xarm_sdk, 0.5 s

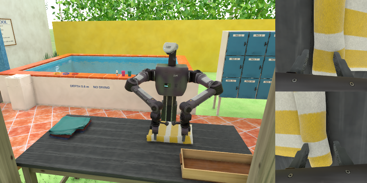R 459 -109 59, -21 0 -98, 98 0 -21, 52. L 452 110 61, -20 0 -98, -98 0 20, 52. Base. Camera 1750 -44 898, -93 -15 -34, -16 99 -1
right.set_servo_cartesian([459.3, -109.2, 59.3, -167.9, -0.1, 90.0])
right.set_gripper_position(401)
left.set_servo_cartesian([452.1, 110.1, 60.6, 168.4, 0.0, -89.9])
left.set_gripper_position(399)
base.move(0.0, 0.0, 0.0)

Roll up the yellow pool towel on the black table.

right.set_servo_cartesian([459.5, -109.0, 39.5, -164.7, -0.1, 90.1])
right.set_gripper_position(377)
left.set_servo_cartesian([447.2, 110.8, 40.4, 165.8, -0.1, -89.9])
base.move(0.2, 0.0, 0.0)
